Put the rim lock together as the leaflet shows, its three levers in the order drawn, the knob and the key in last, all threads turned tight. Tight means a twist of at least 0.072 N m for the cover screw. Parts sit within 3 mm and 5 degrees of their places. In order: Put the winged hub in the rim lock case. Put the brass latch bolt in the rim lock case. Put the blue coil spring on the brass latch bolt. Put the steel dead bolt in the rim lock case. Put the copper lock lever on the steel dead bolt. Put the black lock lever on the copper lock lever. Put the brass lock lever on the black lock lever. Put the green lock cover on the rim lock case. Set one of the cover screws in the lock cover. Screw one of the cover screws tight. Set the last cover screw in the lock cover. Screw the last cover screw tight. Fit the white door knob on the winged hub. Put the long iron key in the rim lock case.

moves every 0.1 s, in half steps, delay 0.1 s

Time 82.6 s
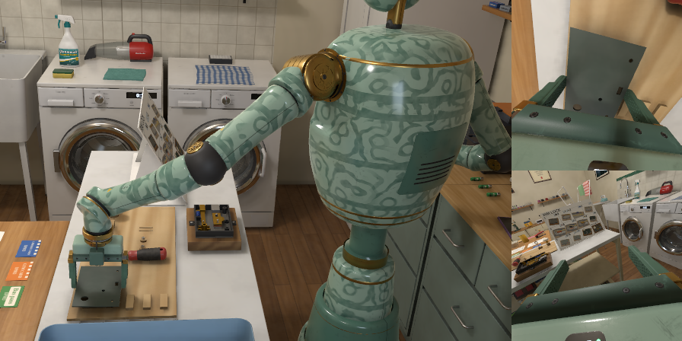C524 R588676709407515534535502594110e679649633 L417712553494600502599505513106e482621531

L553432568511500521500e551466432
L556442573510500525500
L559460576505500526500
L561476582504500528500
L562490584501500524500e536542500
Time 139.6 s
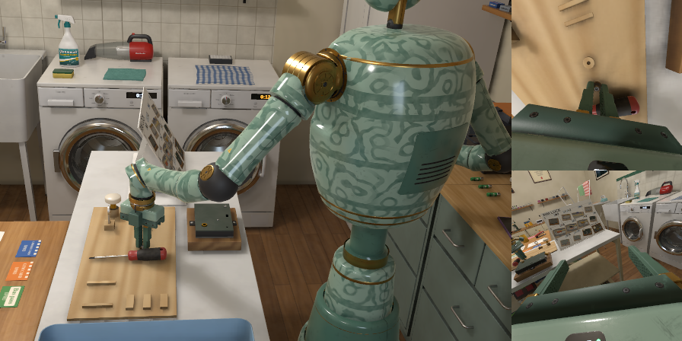C524 R588676709407515534535502594110e679649633 L432719603499600501593502463009e486644556

L500500500500500500497
hold
L500498500500500500497
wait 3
L506470501495490504500
L514440505491480507500
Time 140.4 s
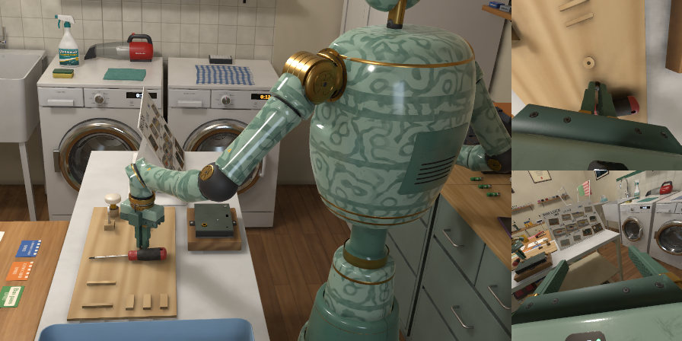C524 R588676710407515534535502594110e679649633 L433717603498600500594502465008e486644555

L523430507487470515500
L532440508486460521500e512504483
L536456510488454527500e523514490
L537470512493454530500e529520495
L537484512502454532500e538524496
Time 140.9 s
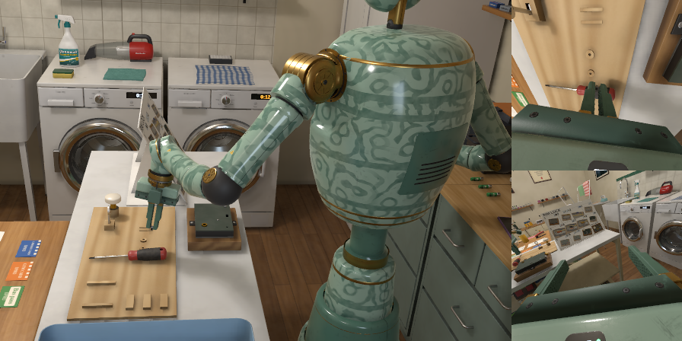C524 R588676710407515534535502594110e680649633 L441703605480597487598520499008e490645551

L539494511509454531500
L540500509516454531500
L540500509525456529500
L540500512533458523500
L539500511539458515500
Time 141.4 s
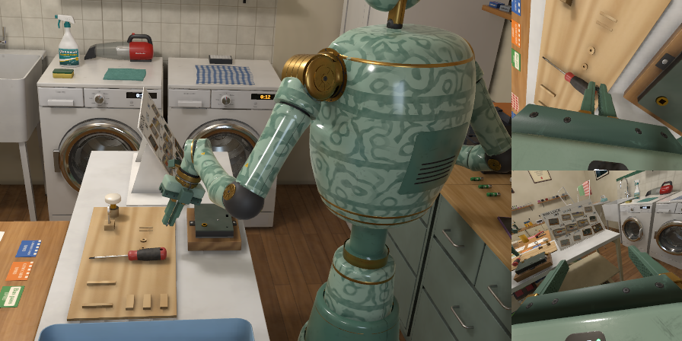C524 R588676710407515534535502594110e679649633 L451702608461592492582539543008e504652547

L539502511541460504500
L537500509542460495500
L536500510541462488500
L533500510542464485500
L533500510539464482500
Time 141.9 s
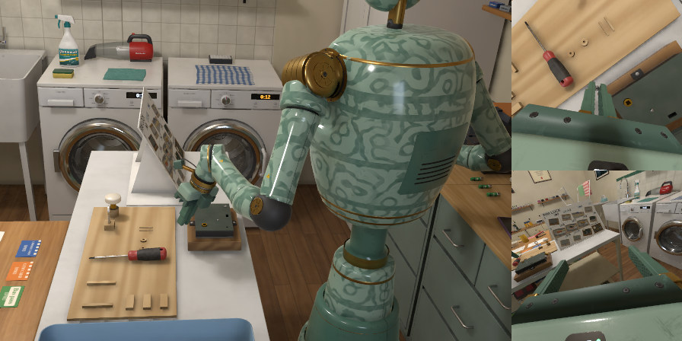C524 R588676710407515534535502594110e679649633 L460702611464592513560512579008e519654542

L535500509540464479500
L536500510537464476500
L537500512533462474500
L537500512527460469500
L539500511520460464500
